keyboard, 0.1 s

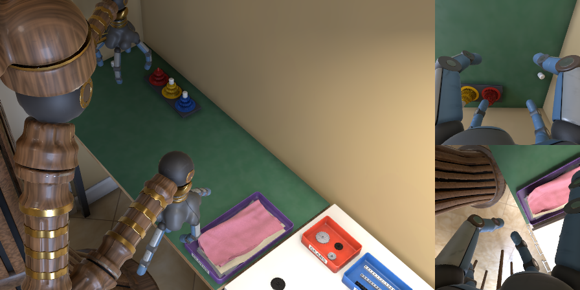R -73 1323 848, -3 100 4, 83 5 -55, 28, tips 0 -24 179, 146 0 157, 0 24 179, -146 0 158. L -301 1417 1622, 0 100 0, -100 0 8, 149, tips 0 85 179, 84 0 179, 0 -84 179, -84 0 179. Base. Camera 2297, 2 75 66, 100 -3 0

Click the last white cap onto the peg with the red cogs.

L> a8 f1 w4
